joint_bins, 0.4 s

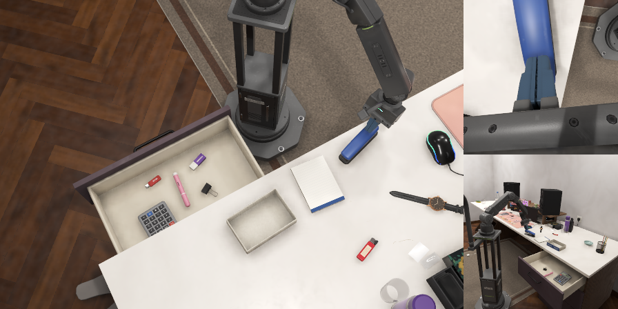R joints -58 53 84 146 -47 110, 292 404 821, 36 -19 -92, -47 -88 0, 0. Camera 1000 255 2258, -33 -14 -93, -28 96 -5

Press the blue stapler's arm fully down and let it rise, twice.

128 120 130 131 123 123 14
